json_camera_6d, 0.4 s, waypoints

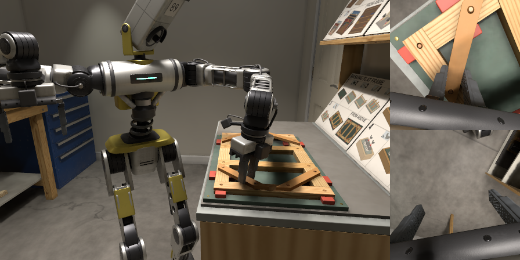R -395 9 652, 2 96 29, 89 -15 42, 110. L 140 127 708, -7 92 40, 81 -19 56, 25. Base. Camera 1234, -2 -96 -29
{"right": {"position": [-0.395, 0.009, 0.652], "rotation": [-0.447, -0.249, 0.859, 0.894, -0.146, 0.423], "gripper": 0.110}, "left": {"position": [0.140, 0.127, 0.708], "rotation": [-0.588, -0.356, 0.727, 0.806, -0.185, 0.562], "gripper": 0.025}, "base": [0.000, 0.000, 0.000]}

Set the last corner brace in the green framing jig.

{"right": {"position": [-0.395, 0.009, 0.652], "rotation": [-0.447, -0.249, 0.859, 0.894, -0.146, 0.423], "gripper": 0.110}, "left": {"position": [0.140, 0.128, 0.709], "rotation": [-0.588, -0.352, 0.728, 0.806, -0.186, 0.562], "gripper": 0.040}, "base": [0.000, 0.000, 0.000]}
